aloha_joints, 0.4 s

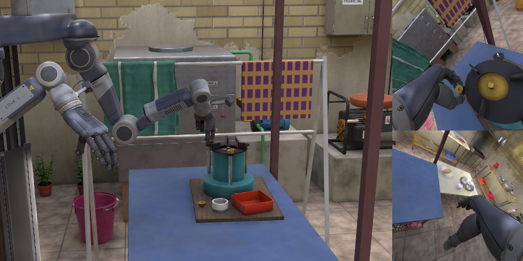R joints 54 57 -66 120 40 -98 40, 462 -204 331, 0 0 -100, 100 0 0, 96, tips 15 -12 123, 21 106 124, 4 106 125, -13 107 122, -28 104 102. L joints 31 31 -8 83 -34 -107 72, 424 498 203, 0 0 -100, 32 -95 0, 23, tips 14 -26 124, 24 -64 126, 6 -63 125, -10 -41 58, -22 -40 53. Torso joints 715. Base. Camera 1268 -1162 735, -46 85 -26, 88 48 -1
[0.545, 0.549, -0.137, 1.455, -0.599, -1.866, 1.250, 0.24, 0.014, -0.026, 0.124, 0.024, -0.064, 0.126, 0.006, -0.063, 0.125, -0.010, -0.041, 0.058, -0.022, -0.040, 0.053, 0.946, 0.987, -1.152, 2.090, 0.690, -1.715, 0.706, 1.00, 0.015, -0.012, 0.123, 0.021, 0.106, 0.124, 0.004, 0.106, 0.125, -0.013, 0.107, 0.122, -0.028, 0.104, 0.102, 0.715, 0.000, 0.000, 0.000]

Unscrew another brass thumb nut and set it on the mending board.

[0.559, 0.524, -0.148, 1.492, -0.580, -1.826, 1.182, 0.34, 0.015, -0.024, 0.124, 0.024, -0.071, 0.125, 0.006, -0.070, 0.124, -0.010, -0.041, 0.062, -0.021, -0.040, 0.056, 0.946, 0.987, -1.152, 2.091, 0.690, -1.716, 0.706, 1.00, 0.015, -0.012, 0.123, 0.021, 0.106, 0.124, 0.004, 0.106, 0.125, -0.013, 0.107, 0.122, -0.028, 0.104, 0.102, 0.715, 0.000, 0.000, 0.000]
